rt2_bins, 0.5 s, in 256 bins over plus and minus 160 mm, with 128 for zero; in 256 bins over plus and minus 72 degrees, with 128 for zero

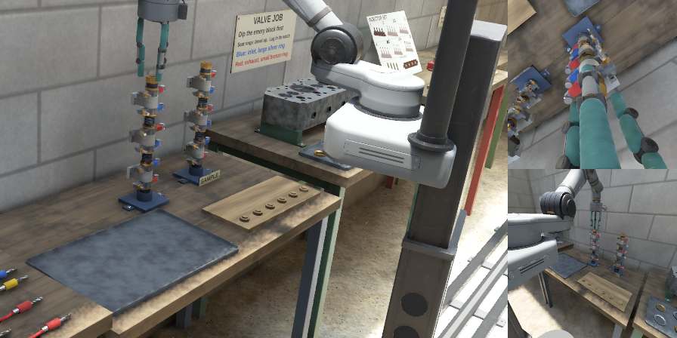R 664 -16 366, 1 0 -100, 7 100 1, 46. Base. Camera -172 1478 812, 31 -87 -37, -92 -38 12

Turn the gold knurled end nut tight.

0 78 139 158 128 128 128 46 128 128 128
